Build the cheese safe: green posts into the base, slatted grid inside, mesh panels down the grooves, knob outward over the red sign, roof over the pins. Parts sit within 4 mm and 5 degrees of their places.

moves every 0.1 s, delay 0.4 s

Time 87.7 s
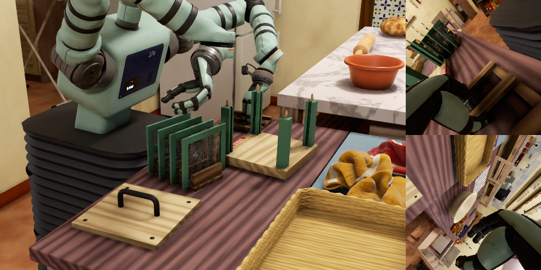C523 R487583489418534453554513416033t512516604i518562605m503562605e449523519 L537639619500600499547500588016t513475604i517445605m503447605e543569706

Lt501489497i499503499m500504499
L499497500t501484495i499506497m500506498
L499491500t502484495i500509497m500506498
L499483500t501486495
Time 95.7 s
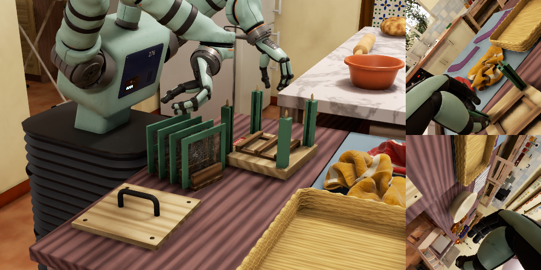C523 R487584489418534453554513416033t512516604i518562605m503562605e449523519 L546591561501600497417502556019t513476604i518444605m504445605e535530649

L500498501t501487496i499509498m500504498
Lt500503501i500499500m500499500
Lt499508502i500496501m500497501
hold
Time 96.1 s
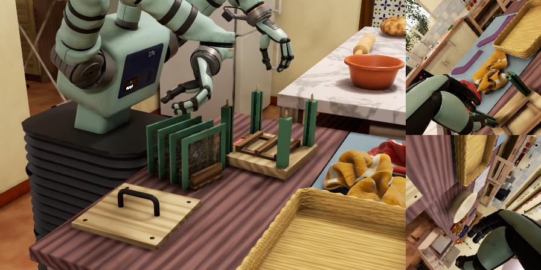C523 R487584489418534453554513416033t512516604i518562605m503562605e449523519 L546583561501600497417502556015t513474604i518445605m504447605e533528650

L499499502i500498501
hold
hold
hold
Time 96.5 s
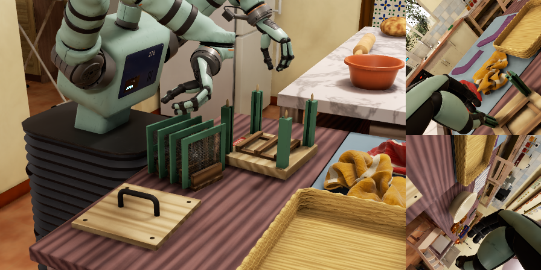C523 R487584489418534453554513417033t512516604i518562605m503562605e449523519 L546583561501600497417502556013t513473604i517447605m504447605e533528650

B499498500
B496490500
B491479500
B486469501
B483460501
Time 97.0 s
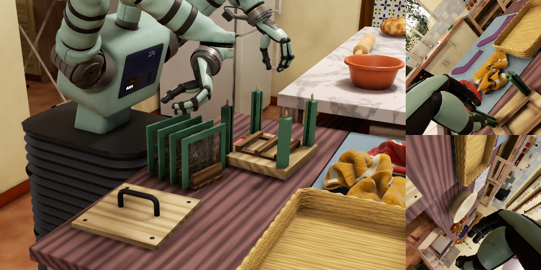C523 R487584489418534453554513417033t512516604i518562605m503562605e449523519 L546583562501600497417502556017t513475604i517446605m504446605e533528650

B480453500
B477447500
B475443501
B475442501
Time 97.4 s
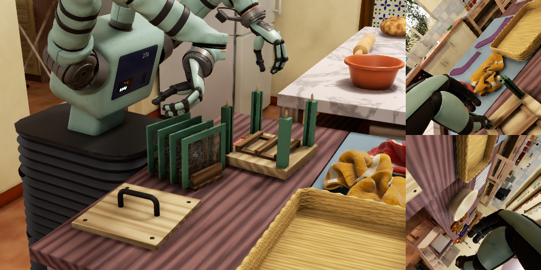C523 R481583484418533453554513417033t512516604i518562605m503562605e441523513 L539584557500600497417502555017t513476604i517446605m504446605e526528645

B475442500
B476444500
B477449500
B480455500
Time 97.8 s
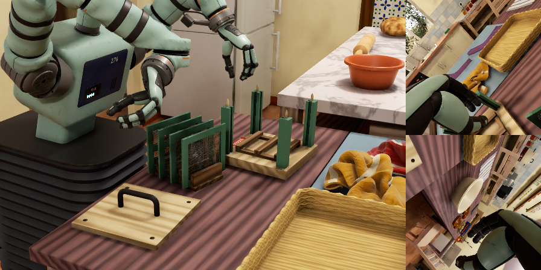C523 R461583468419534453554513417033t512516604i518562605m503562605e422523498 L519583541501600497417502555017t513476604i517446605m504446605e506528629

B484463500
L502499504 B488473501
B493483501
hold
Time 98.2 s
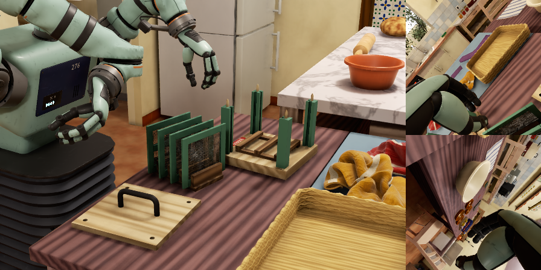C523 R439584450419534453554513417033t512516604i518562605m503562605e401523481 L497583523501600498417502555017t513476604i517446605m504446605e485528612

hold
hold
hold
hold
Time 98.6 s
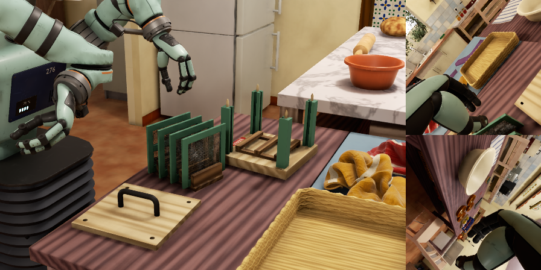C523 R428584442419534452554513417033t512516604i518562605m503562605e391523473 L487583515501600498417502555017t513476604i517446605m504446605e474528604

hold
hold
hold
hold
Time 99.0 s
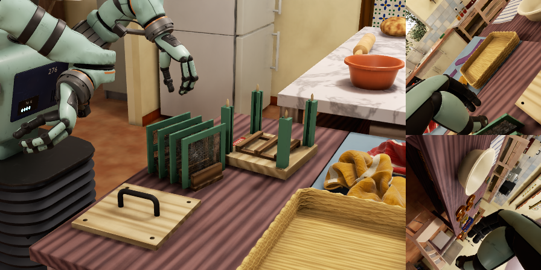C523 R430584443419533452554513417033t512516604i518562605m503562605e391523472 L488584516500600497417502555017t513476604i517446605m504446605e474528604

hold
L502506507500502500500
L505514513501504500500
L509522519501506500500
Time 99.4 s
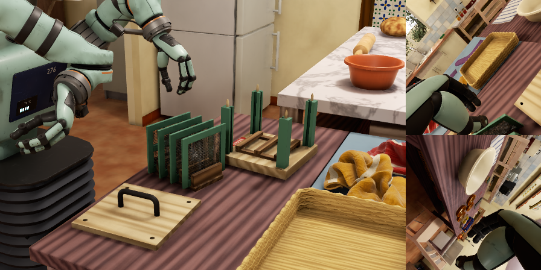C523 R429584442419534452554513417033t512516604i518562605m503562605e391523472 L487583515501600497417502555017t513476604i517446605m504446605e474528604

L512526522501508500500
L512526522501508500500
L510523520501506501500
L506518515501505501500
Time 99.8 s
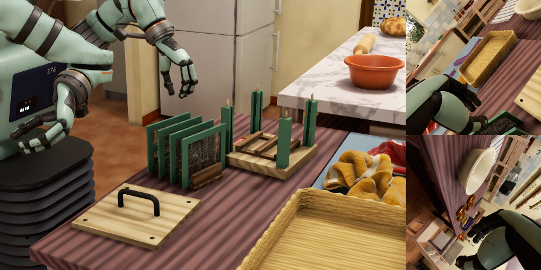C523 R429584442419534452554513417033t512516604i518562605m503562605e391523472 L488587518501600498418502558017t513476604i517446605m504446605e476530607

L504513510501504500500
L502506506
hold
hold
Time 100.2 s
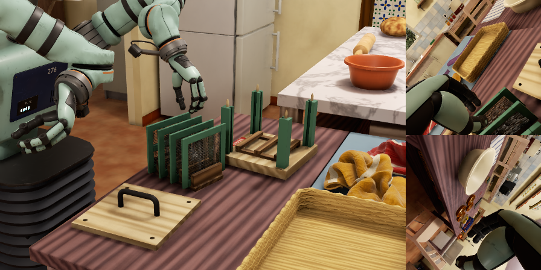C523 R429584442419534452554513417033t512516604i518562605m503562605e391523472 L494599527500600499425500566017t513476604i517446605m504446605e483537616

hold
L499499500
L499500500
L499505500
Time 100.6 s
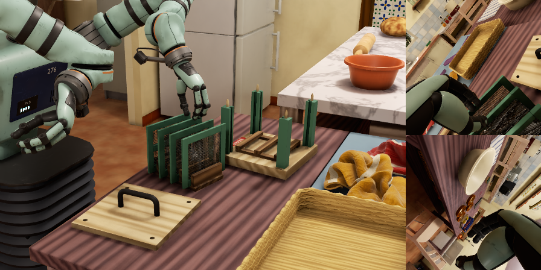C523 R429584442419534452554513417033t512516604i518562605m503562605e391523472 L495603530500600500428500569017t513476604i517446605m504446605e485540619

L499510500
L499513501
L499514501t500498500i500503500m500502500
L499512501t500496500i500505500m500504500
L499508501m500504500
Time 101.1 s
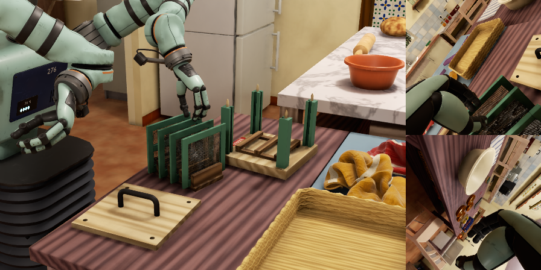C523 R429584442419534452554513417033t512516604i518562605m503562605e391523472 L495604530500600500427500569017t513476604i517446605m504446605e485540618

L499504501t500496500i500505500m500505500
L499500500t500497500i500505500m500505500
Lt500497500i500505500m500505500
Lt500497500i500506500m500505500
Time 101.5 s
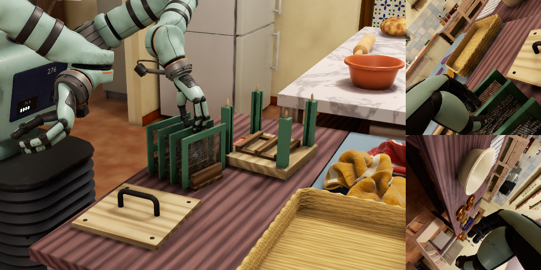C523 R429584442419534452554513417033t512516604i518562605m503562605e391523472 L495610530500600500428500569014t513474604i517448605m504447605e487543617

Lt500501500i500502500m500505500
Lt500498499i500503498m500500499
Lt501493498i500505498m500500499
Lt501487496i500506497m500501499
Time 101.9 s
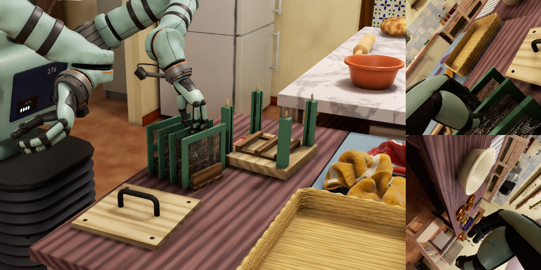C523 R429584442419534452554513417033t512516604i518562605m503562605e391523472 L495612529500600500427500569005t513470604i518454606m504453605e487543616

L499497501m500502498
L499491501i499507497m500504499
L499484501i499508497m500504498
L499479501
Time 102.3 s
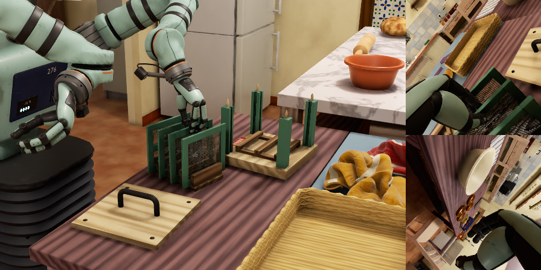C523 R429584442419534452554513417033t512516604i518562605m503562605e391523472 L495612529500600500427500569003t513471604i518456606m504455605e487543616

L499476501
L499470501
L499464501e491486503
L499457500
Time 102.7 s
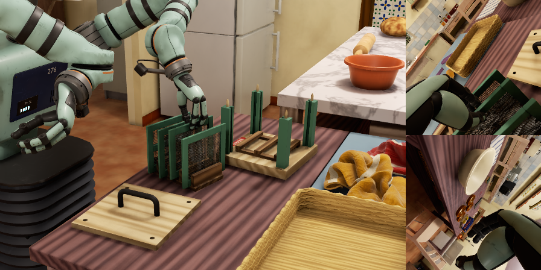C523 R429584442419534452554513417033t512516604i518562605m503562605e391523472 L495608530500600500427500569002t513469604i518455606m503455605e486542617

L499451501
L504449502
L512451504500499500500
L525462508500498500500
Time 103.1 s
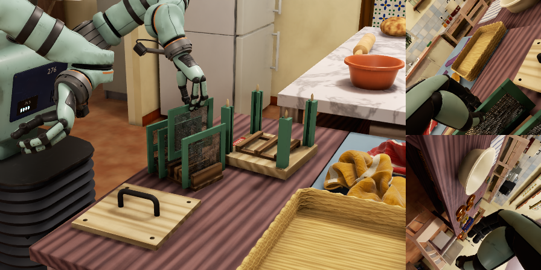C523 R429584442419534452554513417033t512516604i518562605m503562605e391523472 L495596530500600500427500569002t513469604i518456606m503455605e483537620

L538474511500497500500
L546486513500496500500
L548495514501496500500
L549498515501496500500
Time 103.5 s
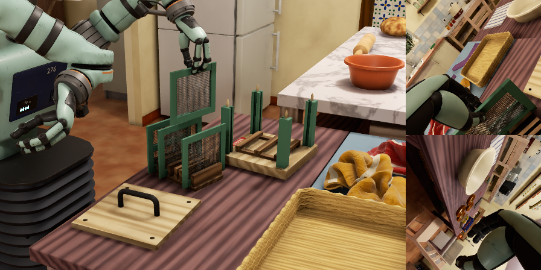C523 R429584442419534452554513417033t512516604i518562605m503562605e391523472 L498574530499600500427500568002t513469604i518456606m503455605e479531622

L549498514500496499500
L548498514500496499500
L548498514500496500500
L548499513501496499500
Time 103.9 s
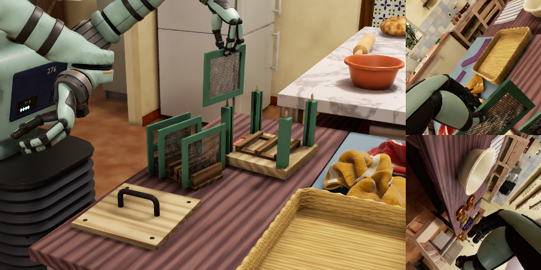C523 R429584442419534452554513417033t512516604i518562605m503562605e391523472 L517567536498600501424498565002t513469604i518456606m503455605e481534622

L545499512501496499500
L538500510500496499500
L530503509500497499500
L519507506500498499500
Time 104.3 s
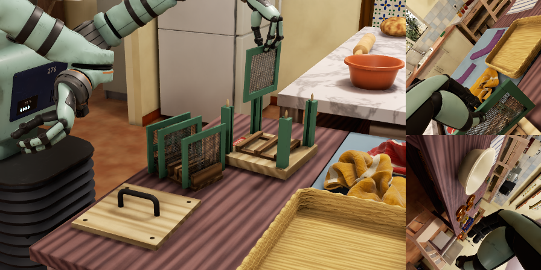C523 R429583443419534452554513417033t512516604i518562605m503562605e391523472 L539567542497600501420497560002t513469604i518456606m503455605e485540618

L511509504
L504505502
L499501501
hold
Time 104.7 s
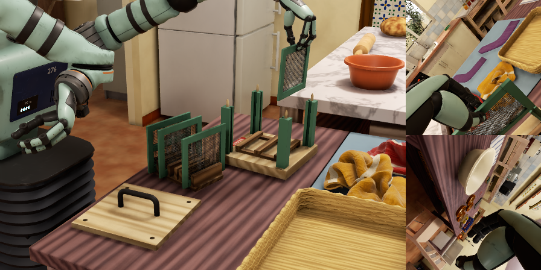C523 R429584442419534452554513417033t512516604i518562605m503562605e391523472 L557568546497600501417497556002t513469604i518456606m503455605e488546606

hold
hold
hold
L497499500
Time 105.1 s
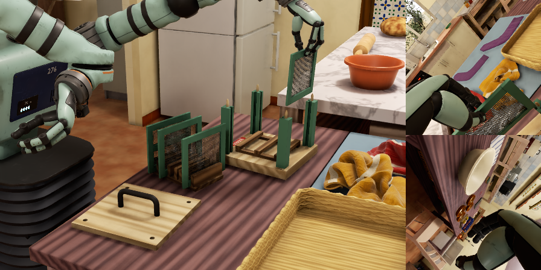C523 R429584443419534452554513417033t512516604i518562605m503562605e391523472 L561571547497600501417497555002t513469604i518456606m503455605e488548605

L496499500
hold
hold
hold
L498503502499498498500e499497506
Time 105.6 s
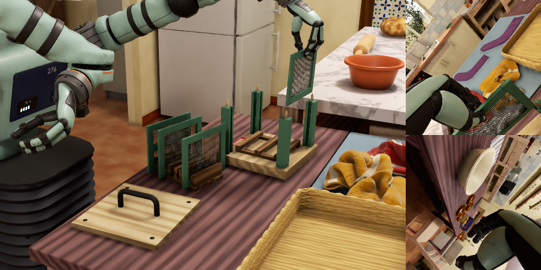C523 R429584442419534452554513417033t512516604i518562605m503562605e391523472 L561571547498600502417497555002t513469604i518456606m503455605e488548605

L496508503498497496500e502497518
L496510504
L497510502
L498509501
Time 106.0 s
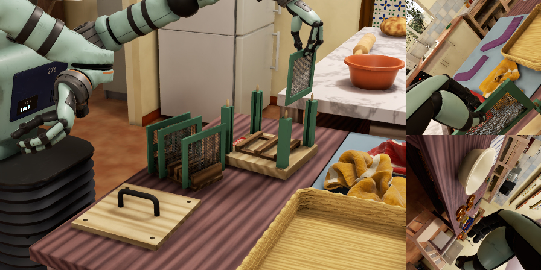C523 R429584442419534452554513417033t512516604i518562605m503562605e391523472 L560571547498600501417498555002t513469604i518456606m503455605e488548605

L499506500
L499504500
L498503501
hold
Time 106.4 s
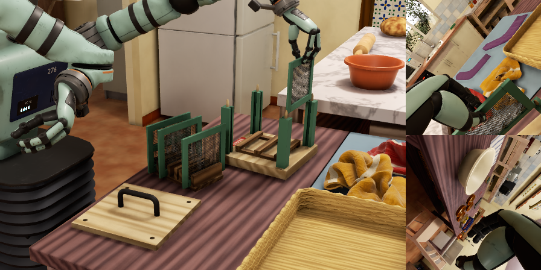C523 R429583443419534452554513417033t512516604i518562605m503562605e391523472 L560576547501600500415501553002t513469604i518456606m503455605e489547612

L498499501
hold
hold
L498506501
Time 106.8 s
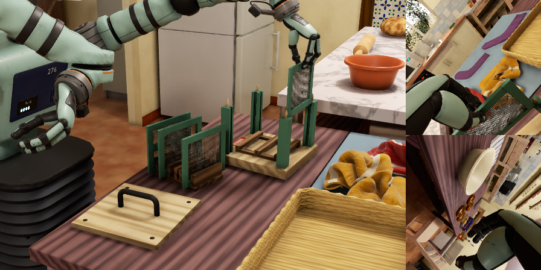C523 R429584442419534452554513417033t512516604i518562605m503562605e391523472 L560578547501600500415501553002t513469604i518456606m503455605e490548613

L498515501
L499522500
L499526500
L498527501
L498528501e505510500
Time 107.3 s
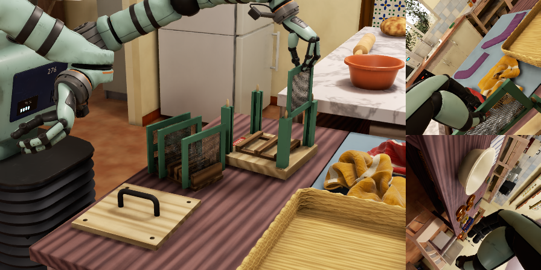C523 R429584442419534452554513417033t512516604i518562605m503562605e391523472 L560581547501600500415501553002t513469604i518456606m503455605e490549614

L498527500t502490497e504509499
L498525500
L498521500
L498517500
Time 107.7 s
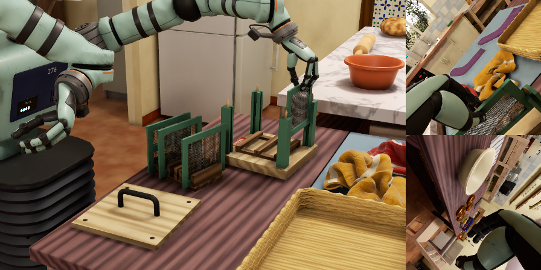C523 R429584443419534452554513417033t512516604i518562605m503562605e391523472 L560595547501600500415501553002t513469604i518456606m503455605e492553617

L499513501
L499508501500500500500
L498503501
hold
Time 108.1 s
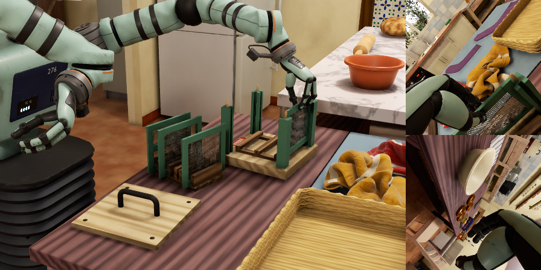C523 R429584443419534452554513417033t512516604i518562605m503562605e391523472 L560604547501600500415501553002t513469604i518456606m503455605e493556618

hold
hold
Lt501495498i499504498m500502499
Lt500499500i500499500m500500501
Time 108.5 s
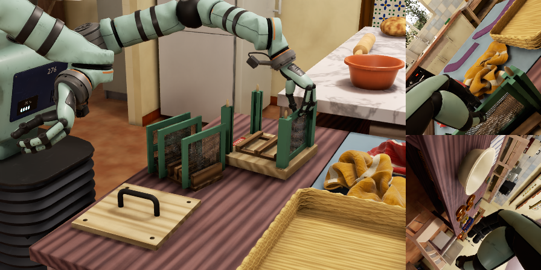C523 R429584443419534452554513417033t512516604i518562605m503562605e391523472 L560608547501600500415501553002t513469604i518456606m503455605e493558618

L499498500t500501500m500499500
Lt500502500i500498500m500498500
Lt500502500i500498500m500497499
L498496501t500503500i500497500m500497500
L497490500t500505500i500492500m500493500
L495483499t500503500
L488477496500501500500
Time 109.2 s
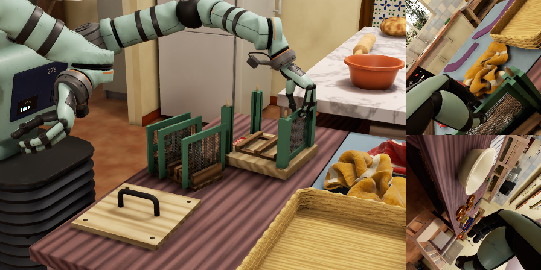C523 R429584442419534452554513417033t512516604i518562605m503562605e391523472 L560608547501600500415501553005t513471604i518454606m503454605e494558618

L480474493500502500500
L469479489500503500500
L460486484500504500500e493482499
L457492482501504500500e493484497
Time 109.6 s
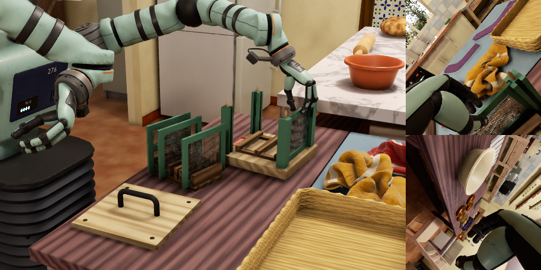C523 R429583443419534452554513417033t512516604i518562605m503562605e391523472 L559604547501600500415501553015t513475604i518448605m503448605e493556618

L455496482500504501500
L455498482500504501500
L455499482500505501500
L455499482500505501500
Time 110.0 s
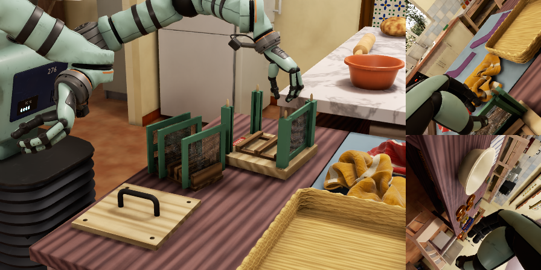C523 R429583443419534452554513417033t512516604i518562605m503562605e391523472 L547596542501600500418501557017t513476604i518446606m503446605e490549620

L455499483500504501500
L458500483500504501500
L462502484500504501500e494491486
L469507488500503501500e496495487
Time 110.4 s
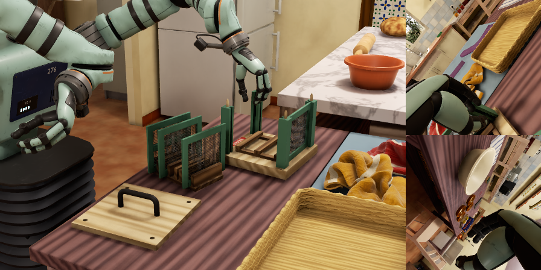C523 R429584442419534452554513417033t512516604i518562605m503562605e391523472 L527595533501600500422501562017t513476604i518446606m503446605e487544620

L477511492500502500500
L486513495500502500500
L494512498
L497507500
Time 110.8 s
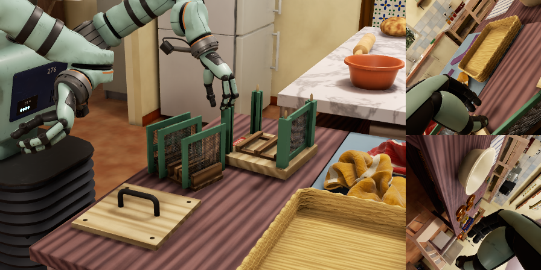C523 R429584442419534452554513417033t512516604i518562605m503562605e391523472 L507597525500600500426500567017t513476604i518446606m503446605e484539614

hold
hold
hold
hold
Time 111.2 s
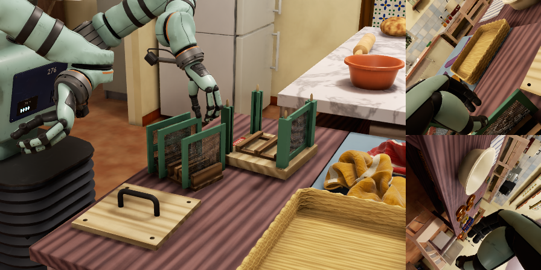C523 R429584442419534452554513417033t512516604i518562605m503562605e391523472 L502602523500600500427500569017t513476604i518446606m503446605e485540612

L501498501
hold
L500498501
hold
hold
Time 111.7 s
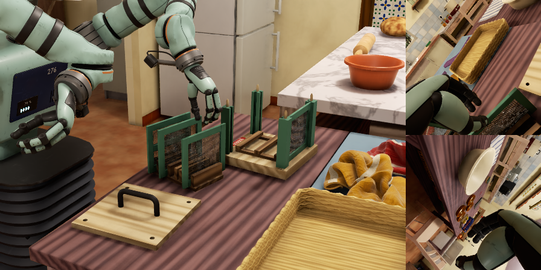C523 R429584442419534452554513417033t512516604i518562605m503562605e391523472 L502603523500600500427500569017t513476604i518446606m503446605e485540612

L499505501
L499511501499500500500
L499514501
L499515502t500497500i500504500m500502500
L499512501t500495500i500506500m500504500
